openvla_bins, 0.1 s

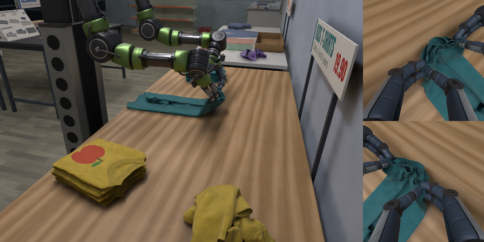R 129 -99 1123, 46 60 65, 45 47 -76, 0, tips 0 -9 145, 12 3 147, -12 4 146. L 164 -151 1226, 21 97 -9, -87 15 -48, 0, tips 0 8 145, 12 -4 147, -12 -3 146. Base. Camera 504, 0 -89 -45

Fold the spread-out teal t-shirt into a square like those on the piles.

120 123 129 126 127 115 0 128 125 131 128 131 130 128 130 130 120 123 128 124 138 123 0 128 132 132 128 124 130 128 125 130 128 128 128
